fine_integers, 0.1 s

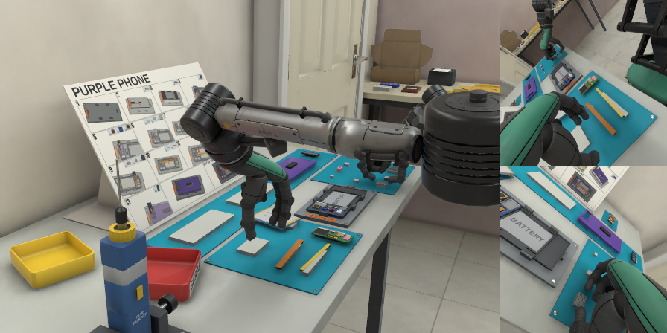R 487 -161 862, 0 0 -100, 100 1 0, 15, tips 17 26 107, 17 68 108, 6 43 74, -10 40 66, -21 39 60. L 550 298 925, 0 0 -100, 21 98 0, 49, tips 15 -15 124, 23 -79 125, 6 -79 125, -10 -40 66, -22 -39 60. Base. Camera 216 945 1263, 46 -83 -31, -87 -49 1
48651,-16065,86217,-22033,-22365,10,1472,1722,2577,10664,1740,6777,10752,626,4320,7413,-979,4008,6592,-2094,3888,5976,55017,29780,92475,3359,31199,11,4898,1514,-1465,12388,2346,-7873,12534,597,-7852,12489,-976,-4025,6611,-2168,-3916,6002,0,0,0

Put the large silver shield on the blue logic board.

48680,-16059,85780,-22057,-22363,-70,1486,1726,2556,10665,1740,6783,10747,625,4310,7348,-985,4002,6577,-2062,3893,5982,55015,29775,92469,3360,31200,11,4943,1526,-1439,12388,2349,-7925,12535,594,-7859,12485,-977,-4023,6566,-2098,-3906,5986,-5,1,1
